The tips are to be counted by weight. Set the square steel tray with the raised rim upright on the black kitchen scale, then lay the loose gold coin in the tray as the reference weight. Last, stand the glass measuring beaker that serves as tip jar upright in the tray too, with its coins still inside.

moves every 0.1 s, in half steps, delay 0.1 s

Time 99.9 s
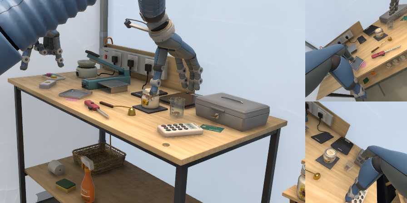C516 R521580590500600500571500570154t526483696i537667699m507668700r478668694e487475462 L389572636498600502426500433097t527512697i527348702m511430620r482436607e328431545

L528516525521536514500t500495501i500494498m500500499r500500499
L526516525523536514500t500490501i500502500m500500497r500500497
L523518524525538511500t500484502i500511502m500500495r500500495
L523516522526538509500t500481502i500513502
L522516520528538507500t500511498i499485496m500500504r500500504
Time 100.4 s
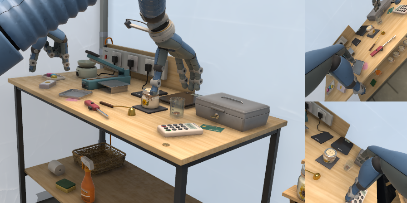C516 R521580590500600500571500570154t526483696i537667699m507668700r478668694e487475462 L395577643489597521410499456073t527494701i527360704m511430614r482435601e318434562

L520516520528538507500t500511498i500484497m500500504r500500504
L520516520527538505500t500503500i500492499m500500498r500499499
L518518519529540502500t500490501i500504501r500500495
L520518518529538500500t500492501i500504501m500500495r500500495e409584623
L518520519528538498500i500501500m500500495r500500495e415590615
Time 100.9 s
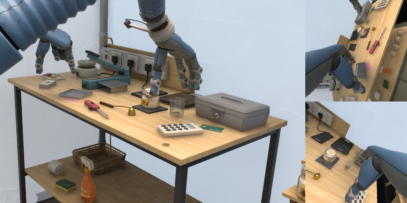C516 R521580590500600500571500570154t526483696i537667699m507668700r478668694e487475462 L399580649492591541402500480078t527496701i527354703m511430613r482435601e303442580

L517520521528538496500t500516497i500486496m500500507r500500507
L517526523528538496500i499485496
L520530527527538494500m500500508
L521538530527538494500
L526550536527540492500
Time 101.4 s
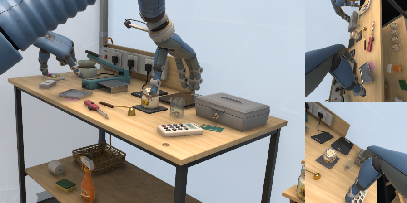C516 R521580590500600500571500570154t526483696i537667699m507668700r478668694e487475461 L405586657508578562401502512092t527508698i527349702m511430619r482435606e283465604

L529560543525536491500
L530568547519528492500
L527568543513518493500
L523556532e499602553
L517542521501506496500e504576538
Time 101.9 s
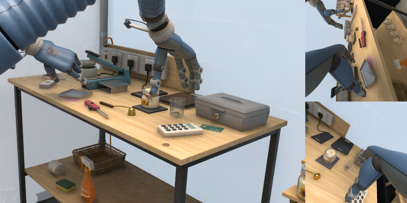C516 R520580590500600500571500570154t526483696i537667699m507668700r478668694e487475461 L412598666524568569405501532093t527508698i526349702m511430620r482435606e278485617

Le505550524
hold
L501498496
hold
hold
